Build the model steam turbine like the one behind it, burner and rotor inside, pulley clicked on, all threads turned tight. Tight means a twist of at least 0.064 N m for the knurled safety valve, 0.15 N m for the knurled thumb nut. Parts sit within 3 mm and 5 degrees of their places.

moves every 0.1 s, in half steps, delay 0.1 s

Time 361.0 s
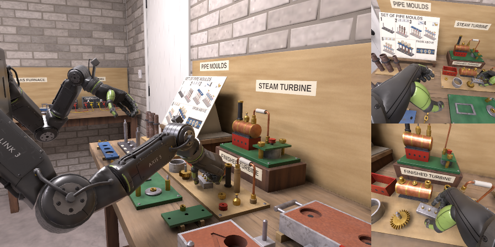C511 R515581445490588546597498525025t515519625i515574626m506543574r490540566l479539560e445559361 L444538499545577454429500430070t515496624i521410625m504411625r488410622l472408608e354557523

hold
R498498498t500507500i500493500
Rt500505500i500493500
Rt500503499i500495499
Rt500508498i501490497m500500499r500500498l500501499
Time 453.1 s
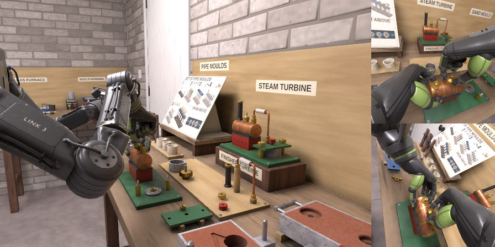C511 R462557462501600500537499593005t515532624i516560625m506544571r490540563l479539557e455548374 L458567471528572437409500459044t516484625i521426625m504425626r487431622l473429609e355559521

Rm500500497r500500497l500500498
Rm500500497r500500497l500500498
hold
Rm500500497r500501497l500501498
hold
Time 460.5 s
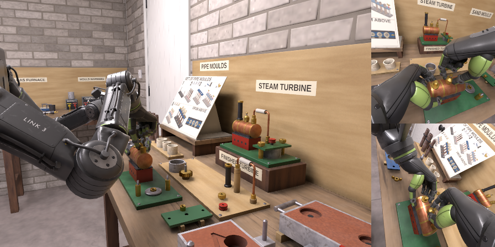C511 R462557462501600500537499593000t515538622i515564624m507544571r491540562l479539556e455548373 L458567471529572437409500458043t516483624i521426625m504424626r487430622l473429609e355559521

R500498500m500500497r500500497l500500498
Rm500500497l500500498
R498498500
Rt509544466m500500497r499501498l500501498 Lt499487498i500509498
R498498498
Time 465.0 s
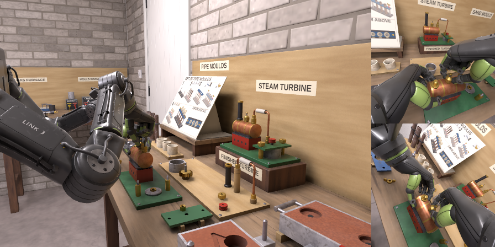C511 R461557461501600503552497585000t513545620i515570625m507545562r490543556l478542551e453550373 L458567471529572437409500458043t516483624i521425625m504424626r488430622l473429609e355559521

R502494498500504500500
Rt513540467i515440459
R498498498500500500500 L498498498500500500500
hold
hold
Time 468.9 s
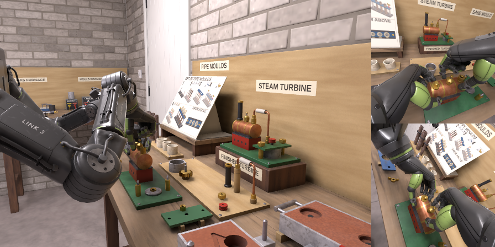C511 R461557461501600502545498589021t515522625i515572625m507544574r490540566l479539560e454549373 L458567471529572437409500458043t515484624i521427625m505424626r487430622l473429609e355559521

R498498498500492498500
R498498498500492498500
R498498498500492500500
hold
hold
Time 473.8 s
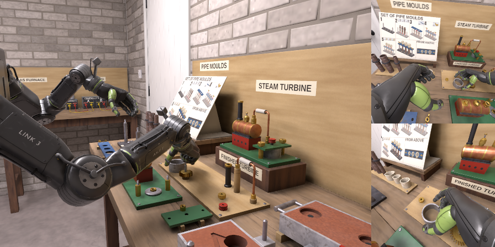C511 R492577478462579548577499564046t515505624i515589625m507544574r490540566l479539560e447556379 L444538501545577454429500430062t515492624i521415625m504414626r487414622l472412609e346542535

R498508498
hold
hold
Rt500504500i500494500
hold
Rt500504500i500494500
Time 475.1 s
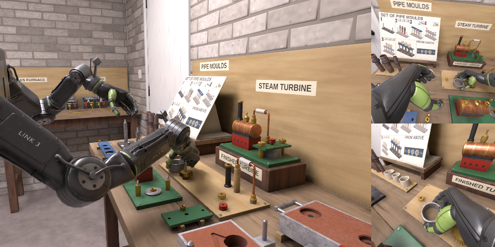C511 R492578478462579548577499564036t515511625i515579626m507544573r490540565l479539559e447556379 L444538501545577454429499430062t515492624i521415625m504414626r487414622l472412609e346542535

R500496496t501516498i501485498m500500497r500500497
R500478496500504500500i501484498m500500497r500500497l501501497
R499456494500508500500m500500497
R495438487500514500500m500500497r500500497l500500498e515488480
R490426479500522500500m500500497r500500497l500500498
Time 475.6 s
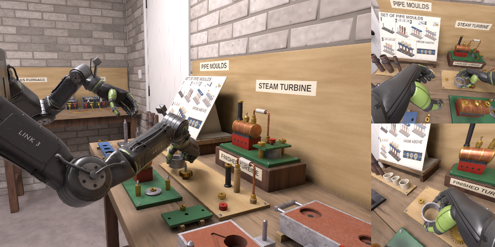C511 R492571477465579550581499559035t515512624i515579625m507544568r491540560l479540554e448555377 L444538501545577454429499430062t515492624i521415625m504414626r487414622l472412609e346542535

R486426464500530500500
R481434453502534500500m500500497r499501498l500501498
R480444445502536500500
R479456441500536500500
R477466439500534500500m500501498r500501499l500501499
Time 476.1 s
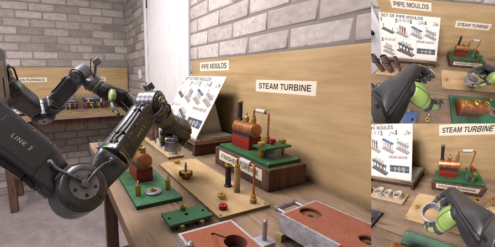C511 R488555466480579558594498534035t515512624i515579625m507544564r490540558l479541552e447557370 L444538501545577454429499430062t515492624i521415625m504414626r487414622l472412609e346542535

R477476437500534502500
R476484435500536502500
R474492432500536500500r500501499
R474500432500534500500
R474508430498534502500
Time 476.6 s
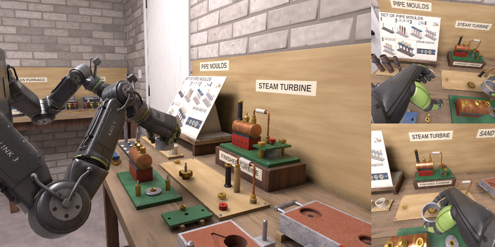C511 R482551447502578562600498498035t515512624i515579626m507545562r490542556l478541551e440564360 L444538501545577454429499430062t515492624i521415625m504414626r487414622l472412609e346542535

R472522430498534502500
R474534432498534500500
R477550443498530500500e453524458
R483562458500524500500e450522460
R489564475500516502500e455518471
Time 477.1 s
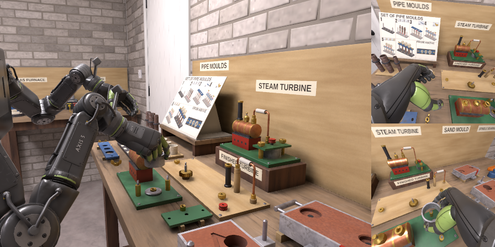C511 R477562432520578559595499470035t515512624i515579626m507545562r490542556l478541551e428570350 L444537501545577454429500430062t515492624i521415625m504414626r487414622l472412609e346542535

R495558489498508502500e464514480
R498550498498504500500e474508483
R498540498e480506485
R498524498e487504488
R498512498e495502493
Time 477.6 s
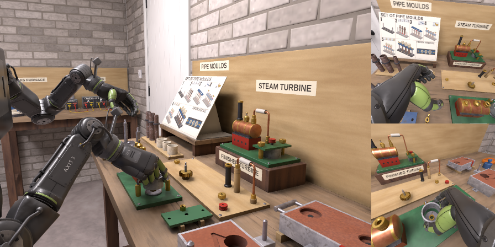C511 R476574430522579557594499465035t515512624i515579626m507545562r490542556l478541551e421572346 L444538501545577454429499430062t515492624i521415625m504414626r487414622l472412609e346542535

R498506498
hold
hold
hold
R498498500500500502500
R498498502495500505500
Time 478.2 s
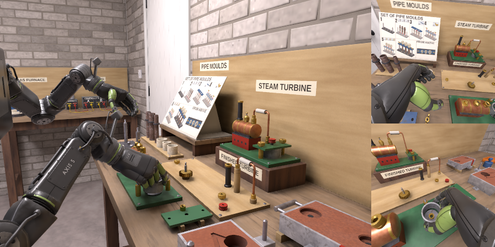C511 R476576430521579557594500466035t515512624i515579626m507545562r490542556l478541551e421573346 L444538501545577454429499430062t515492624i521415625m504414626r487414622l472412609e346542535

R498500502495500505500
R498504500
R498508498
R498508496t500515499r500501500
R498506496
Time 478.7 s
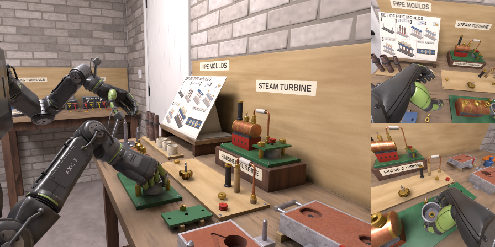C511 R476577431519581555594501466035t515512624i515579626m507545562r490542556l478541551e422573347 L444538501545577454429500430062t515492624i521415625m504414626r487414622l472412609e346542535

R498508498
R498508500
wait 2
Rt500508499i501492499
Rt500499500i500499500
Rt500498500i500502500
Rt500496500i500504500
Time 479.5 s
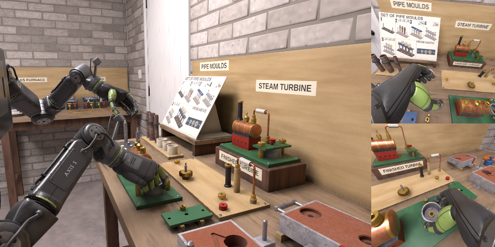C511 R476579431519581555594501466037t514511625i515581626m507545562r490543556l478541551e421573347 L444538501545577454429499430062t515492624i521415625m504414626r487414622l472412609e346542535

Rt500493500i500507500m500499503r500499502l500499501
Rt500496500i500507500m500499506r500499504l501497503
Ri500504500l500498505
Ri500501500m500500506r500499506l500499503
R500482498i500499500m500500506l500500502
R500456498t501500500r500499505l501500502
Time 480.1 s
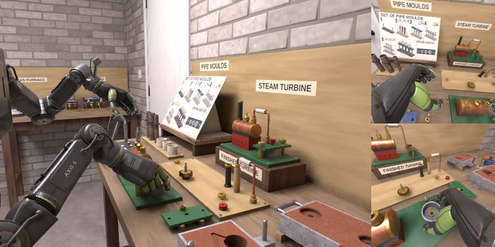C511 R476579431519581555594501466045t514506625i515588626m507544570r490541562l478539555e421573347 L444538501545577454429500430062t515492624i521415625m504414626r487414622l472412609e346542535

R511438511500496500500m499500503r500500502
R530434534500490498500r500500502l500500502e557482545
R550442554502484498500t500511500i500489500l500500503e564474552
R560454568504478498500e560470551
R562464570504478498500t500510500i500489500e551468548
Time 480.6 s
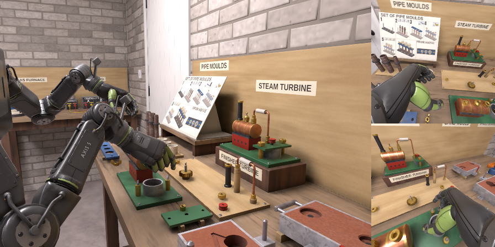C511 R482565438516581557596501472042t515508625i515585626m506544574r490540566l479539558e432569356 L444538501545577454429499430062t515492624i521415625m504414626r487414622l472412609e346542535

R559472565504480496500t500509500i500488500e543470543
R552486556504482496500t500509500i500487500
R544502550502486498500t500509500i500494500
R532516534502492498500t500503500i500497500
R514530514502496498500t500504499i500493498r500500499l500500499
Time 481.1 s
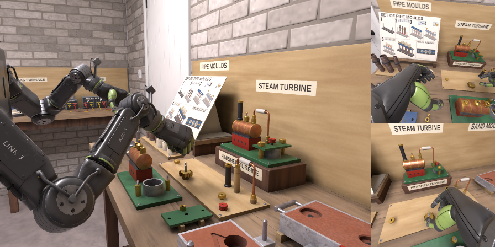C511 R497559455507579561599500490016t515524625i515567626m506544574r490540566l479539560e442562367 L444538501545577454429499430062t515492624i521415625m504414626r487414622l472412609e346542535

R502532502t500504500i500497500r499500500l500500499
R498520498t500504499i500496499
R498510496t501509498i501492498m500500498r500500498l500501498
R498506496t500502499i500498499m501500500r501500500l500500501
Rt500505499i500495499m500500499r500500499l501500500
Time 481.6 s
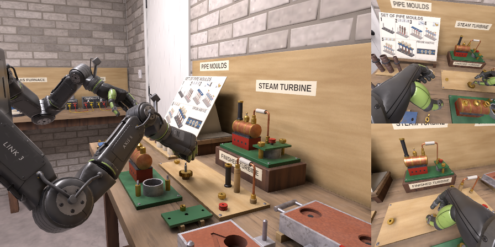C511 R499565458506578562600499491007t515530624i516561625m506544573r490540566l478539559e441563368 L444538501545577454429500430062t515492624i521415625m504414626r487414622l472412609e346542535

Rt499497501i499506501m500500502r500500501l500500501
Ri499505501m500500501
Rl500500501
hold
hold
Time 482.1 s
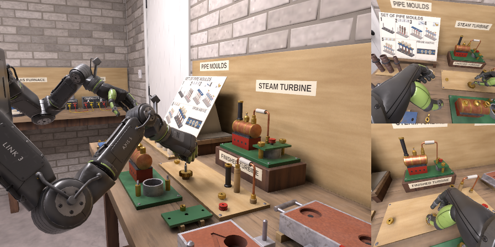C511 R499566458506578562600499491008t515530624i515563625m506544574r490540566l478539560e441563367 L444538501545577454429499430062t515492624i521415625m504414626r487414622l472412609e346542535

R500510498
R500522498
R498528498500500502500
R498526498
R500520498
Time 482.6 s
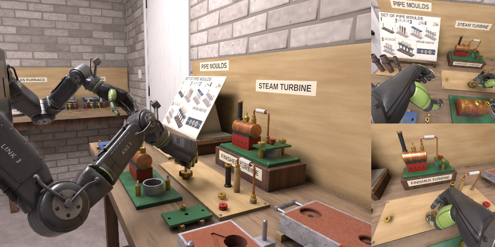C511 R499571458506579562600500491008t515530624i515563625m506544574r490540566l479539560e439565367 L444538501545577454429499430062t515492624i521415625m504414626r487414622l472412609e346542535

R500514498
R498508498
hold
hold
Rt500504500i500497500
hold
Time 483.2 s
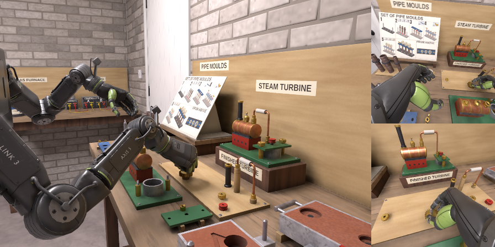C511 R499574458506579562600500491008t515530624i515563625m506544574r490540566l479539560e438566366 L444538501545577454429499430062t515492624i521415625m504414626r487414622l472412609e346542535

Rt500504500i500497500
Rt500503500i500496500
Rt500503500
Rt500503500i500496500
Rt500503500i500496500
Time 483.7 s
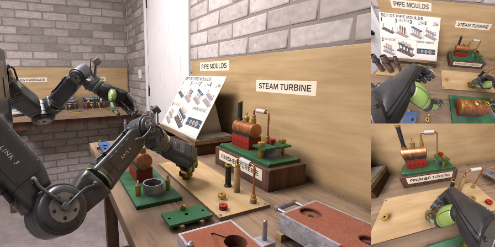C511 R499574458506579562600500491001t515535624i516558625m506544574r490540566l479539560e438566366 L444538501545577454429499430062t515492624i521415625m504414626r487414622l472412609e346542535

Rt500504500i501496500
Rt500502499i500497499l500500499
Rt501506498i501494497m500500498r500500498l500500498
R498494498t501509496i502491496m500500497r500500497l501500497
R500476498t501509497m500500497r500500497
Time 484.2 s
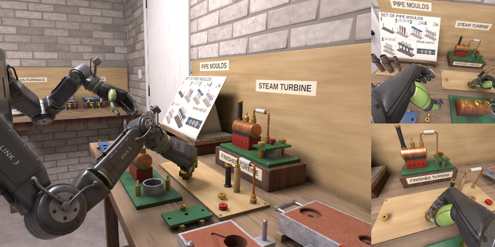C511 R499574458506579562600500491000t515537624i516556625m506544573r490540565l478539558e438566366 L444538501545577454429499430062t515492624i521415625m504414626r487414622l472412609e346542535

R498454496t501509497i501491497m500500497r500500497l501501497e518484500
R490436485500494498500t501509497i501490497m500500497r500500497
R479430471500484500500m500500497r500500497l500500498
R465444452500474500500t502510497m500500497r500500497l500500498
R455462438500466500500m500500497l500500498
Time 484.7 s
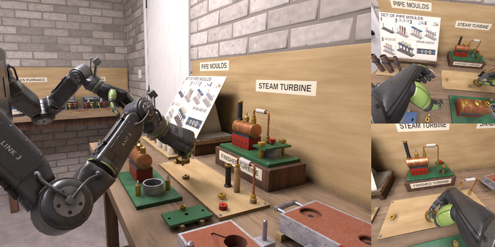C511 R495560452500579562600499502000t515538624i516555625m507544568r490540560l479540554e442562360 L444538501545577454429499430062t515492624i521415625m504414626r487414622l472412609e346542535

R449478434500464500500m500500497r500501497l500501498
R449488436502462500500
R451498438502464502500m500500497l500501498
R455506440500468502500r499501499
R461518451500476500500
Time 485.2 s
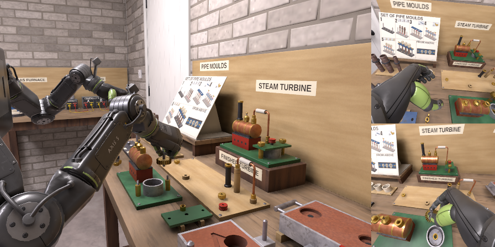C511 R482557436482579559595499531000t515538624i516555625m507544564r490541557l478541552e440559342 L444538501545577454429500430062t515492624i521415625m504414626r487414622l472412609e346542535

R470528462500482500500
R481536478m500501499r500502499l500501500
R493536491500496500500
R498526498
R500514500
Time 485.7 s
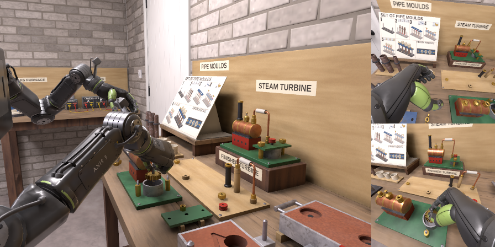C511 R477566430475579556591498542000t515538624i516555625m507545563r490543556l478542551e432559329 L444538501545577454429500430062t515492624i521415625m504414626r487414622l472412609e346542535

hold
R498502500
hold
R498498498
hold
